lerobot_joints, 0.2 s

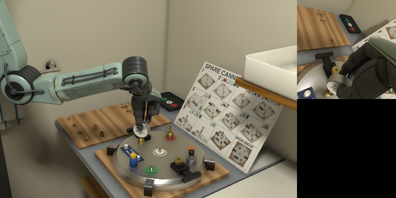R joints 87 10 97 36 -95 -69, 226 -450 154, 1 0 -100, 98 -20 1, 15, tips 20 36 149, 31 71 150, 9 70 150, -13 49 73. Torso joints 800. Base. Camera -766 -605 696, 90 13 -41, 15 -99 3
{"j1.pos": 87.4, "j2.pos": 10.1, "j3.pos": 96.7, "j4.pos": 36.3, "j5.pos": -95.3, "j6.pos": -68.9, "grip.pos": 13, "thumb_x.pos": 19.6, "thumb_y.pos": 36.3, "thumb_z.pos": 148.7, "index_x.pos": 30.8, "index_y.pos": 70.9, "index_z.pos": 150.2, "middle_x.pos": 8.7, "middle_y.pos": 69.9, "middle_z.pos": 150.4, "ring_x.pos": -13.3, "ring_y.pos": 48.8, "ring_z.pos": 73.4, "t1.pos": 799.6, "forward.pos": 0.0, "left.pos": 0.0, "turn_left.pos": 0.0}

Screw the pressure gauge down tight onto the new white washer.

{"j1.pos": 88.9, "j2.pos": 14.4, "j3.pos": 91.9, "j4.pos": 35.9, "j5.pos": -94.0, "j6.pos": -68.0, "grip.pos": 0, "thumb_x.pos": 21.2, "thumb_y.pos": 51.3, "thumb_z.pos": 143.9, "index_x.pos": 29.7, "index_y.pos": 63.5, "index_z.pos": 148.1, "middle_x.pos": 7.9, "middle_y.pos": 61.2, "middle_z.pos": 146.9, "ring_x.pos": -13.3, "ring_y.pos": 49.8, "ring_z.pos": 70.3, "t1.pos": 799.6, "forward.pos": 0.0, "left.pos": 0.0, "turn_left.pos": 0.0}
